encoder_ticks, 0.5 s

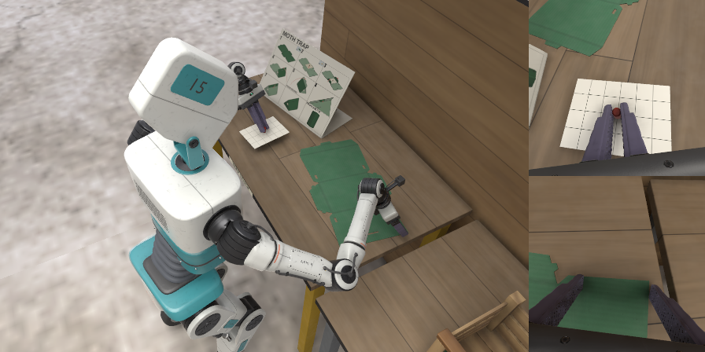R joints 49 37 -44 84 -149 83 52, 642 -341 17, 48 -21 -85, -40 -91 0, 107. L joints 48 43 -27 72 -96 96 -68, 548 286 58, 8 -55 -83, -99 -15 0, 13. Torso joints 317. Base. Camera -267 -747 1284, 40 51 -76, 78 -63 -1
2607,2471,1548,3000,350,2989,2645,107,2595,2536,1742,2870,951,3136,1272,13,317,0,0,2048

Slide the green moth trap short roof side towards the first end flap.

2540,2520,1514,3232,327,3114,2834,104,2594,2536,1742,2870,950,3134,1272,8,317,0,0,2048
